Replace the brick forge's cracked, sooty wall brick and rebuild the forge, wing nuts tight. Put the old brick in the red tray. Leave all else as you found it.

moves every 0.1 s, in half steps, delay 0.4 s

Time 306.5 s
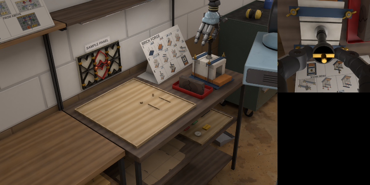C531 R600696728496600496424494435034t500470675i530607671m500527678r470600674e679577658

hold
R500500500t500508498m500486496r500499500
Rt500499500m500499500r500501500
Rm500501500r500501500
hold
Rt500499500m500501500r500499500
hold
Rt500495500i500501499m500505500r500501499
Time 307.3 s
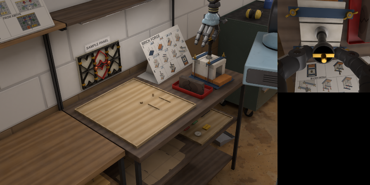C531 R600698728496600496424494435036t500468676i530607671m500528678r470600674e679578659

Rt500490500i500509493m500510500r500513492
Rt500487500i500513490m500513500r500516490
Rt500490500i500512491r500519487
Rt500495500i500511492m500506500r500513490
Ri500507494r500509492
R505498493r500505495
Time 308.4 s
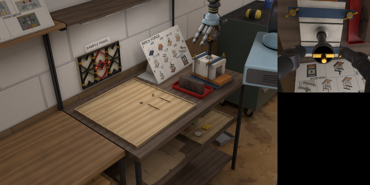C531 R601698727496600496424494435064t500455676i530621660m500543678r470622659e679578658

R549482437e551460460
R556474433502500496500e548450454
R555472434501500495500e531434454
R547476441501500495500e502414460
R536480454e481412467
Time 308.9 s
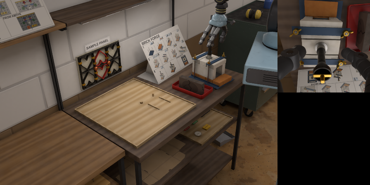C531 R610696716496600497424495435064t500455676i530625657m500543678r470625657e690571652

R525486467501500497500e474428475
R515490482e480456486
R507496492e491482496
hold
hold
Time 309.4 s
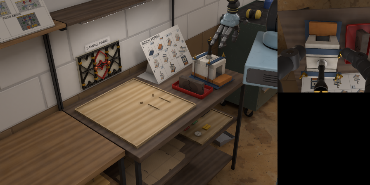C531 R624689699500600500424500435064t500455676i530625657m500543678r470625657e694548639

hold
hold
hold
hold
hold
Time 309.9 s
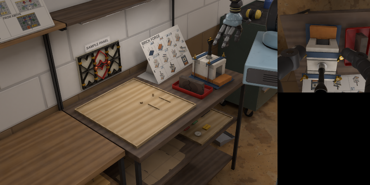C531 R626689698500600500424500435064t500455676i530625657m500543678r470625657e693545638

hold
hold
hold
hold
hold
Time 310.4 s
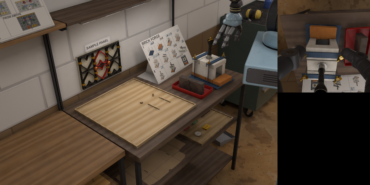C531 R626689698500600500424500435064t500455676i530625657m500543678r470625657e693545638

hold
hold
hold
hold
hold
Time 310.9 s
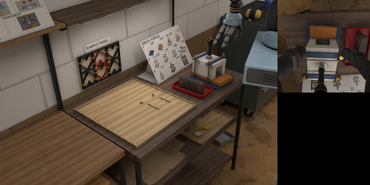C531 R626689698500600500424500435064t500455676i530625657m500543678r470625657e693545638

done
